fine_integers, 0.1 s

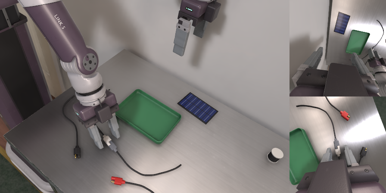R 476 -55 870, 38 -9 -92, -24 -97 0, 42. L 525 218 1059, 0 0 -100, 0 -100 0, 94. Camera 723 -283 1427, -35 55 -76, 79 60 7
47553,-5471,87027,30150,-3610,6152,4186,52492,21798,105929,31411,-14,-29,9400

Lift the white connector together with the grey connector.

47555,-5416,86640,30185,-3615,6166,4186,52473,21800,105932,31416,-14,-18,9400
